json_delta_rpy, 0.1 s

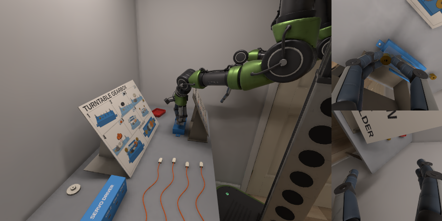R 357 -147 182, 68 19 -71, 68 18 71, 126, tips 0 -75 146, 12 74 147, -12 74 147. L 401 160 83, -1 0 -100, 87 -49 -1, 15, tips 0 17 145, 12 -16 146, -12 -15 146. Base. Camera -22 749 443, 61 -69 -39, -75 -66 1

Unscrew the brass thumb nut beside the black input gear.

{"left": {"position": {"x": -0.2, "y": -0.5, "z": -0.3}, "rotation": {"roll": 0.0, "pitch": 0.0, "yaw": -7.5}, "grip": 0.14, "thumb": {"thumb_x": 0.0, "thumb_y": 2.4, "thumb_z": 0.2}, "index": {"index_x": 0.0, "index_y": -2.2, "index_z": 0.1}, "middle": {"middle_x": 0.0, "middle_y": -2.1, "middle_z": 0.1}}}
